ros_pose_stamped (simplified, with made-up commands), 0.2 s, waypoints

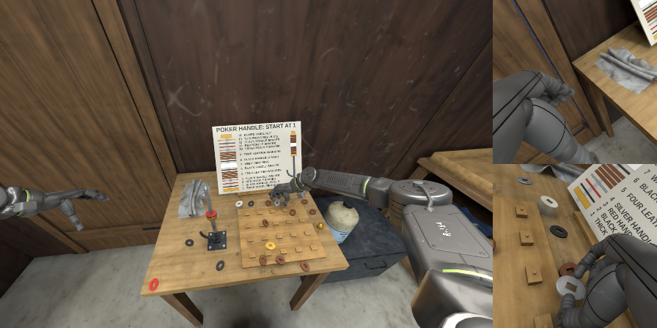R 565 -247 29, -16 20 -97, 73 68 2, 12, tips 14 21 91, 15 54 92, 5 37 57, -8 34 50, -18 34 46. L 521 370 202, -9 -33 -94, -97 26 0, 81, tips 13 10 103, 18 -89 104, 3 -90 105, -11 -90 102, -24 -88 86. Base. Camera 138 -17 621, 76 -16 -62, -21 -98 0
right_pose: {position: {x: 0.5645, y: -0.2469, z: 0.0288}, orientation: {x: -0.395, y: -0.910, z: -0.060, w: 0.114}}
right_gripper: {position: 0.0121}
right_thumb: {thumb_x: 0.0143, thumb_y: 0.0207, thumb_z: 0.0910}
right_index: {index_x: 0.0149, index_y: 0.0543, index_z: 0.0920}
right_middle: {middle_x: 0.0051, middle_y: 0.0365, middle_z: 0.0571}
right_ring: {ring_x: -0.0080, ring_y: 0.0342, ring_z: 0.0505}
right_little: {little_x: -0.0178, little_y: 0.0339, little_z: 0.0457}
left_pose: {position: {x: 0.5209, y: 0.3699, z: 0.2020}, orientation: {x: 0.600, y: -0.781, z: 0.104, w: 0.137}}
left_gripper: {position: 0.0806}
left_thumb: {thumb_x: 0.0126, thumb_y: 0.0103, thumb_z: 0.1033}
left_index: {index_x: 0.0177, index_y: -0.0891, index_z: 0.1042}
left_middle: {middle_x: 0.0034, middle_y: -0.0895, middle_z: 0.1052}
left_ring: {ring_x: -0.0105, ring_y: -0.0901, ring_z: 0.1021}
left_little: {little_x: -0.0237, little_y: -0.0879, little_z: 0.0857}
base: {forward: 0.0000, left: 0.0000, turn_left: 0.000}

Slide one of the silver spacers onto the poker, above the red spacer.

right_pose: {position: {x: 0.5503, y: -0.2310, z: 0.0291}, orientation: {x: -0.394, y: -0.910, z: -0.063, w: 0.115}}
right_gripper: {position: 0.0000}
right_thumb: {thumb_x: 0.0143, thumb_y: 0.0237, thumb_z: 0.0890}
right_index: {index_x: 0.0155, index_y: 0.0492, index_z: 0.0898}
right_middle: {middle_x: 0.0051, middle_y: 0.0365, middle_z: 0.0561}
right_ring: {ring_x: -0.0090, ring_y: 0.0352, ring_z: 0.0495}
right_little: {little_x: -0.0178, little_y: 0.0339, little_z: 0.0447}
left_pose: {position: {x: 0.5211, y: 0.3700, z: 0.2019}, orientation: {x: 0.601, y: -0.781, z: 0.104, w: 0.137}}
base: {forward: 0.0000, left: 0.0002, turn_left: 0.000}
